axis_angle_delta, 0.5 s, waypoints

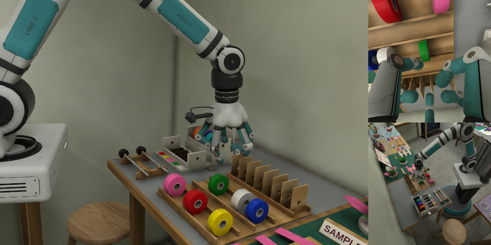R 586 34 107, 8 4 -100, 69 72 8, 60, tips 0 -32 145, 25 -8 109, 16 22 109, -32 45 147, -26 -9 108. Base. Camera 300 -808 448, 19 94 -28, 98 -18 4

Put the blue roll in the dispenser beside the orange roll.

position: 1.4 -15.3 -1.2; rotation: -0.99 -0.08 -0.12 0.4; gripper: 6.1; thumb: 0.0 0.0 0.0; index: 0.0 0.0 0.0; middle: 0.0 -0.1 0.0; ring: 0.0 0.0 0.0; little: 0.0 0.0 0.0
